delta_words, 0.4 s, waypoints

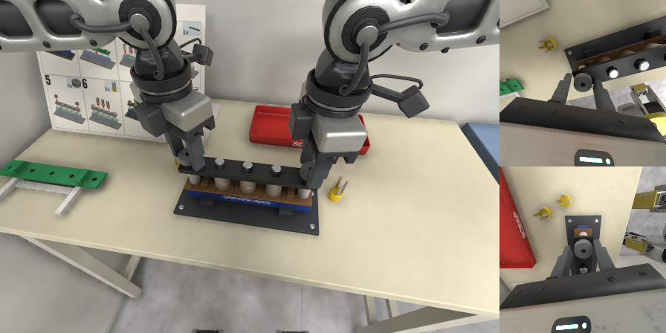R 97 275 233, 0 100 0, 6 0 -100, 41. L -105 276 264, 0 100 0, 78 0 -63, 41. Base. Head 1 49. Camera 1250, 0 76 65, 100 0 0

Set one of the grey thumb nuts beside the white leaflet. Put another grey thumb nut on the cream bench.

R up 1 tipaway 0 close 40 L up 1 tipaway 0 close 40 B500500500 E498497
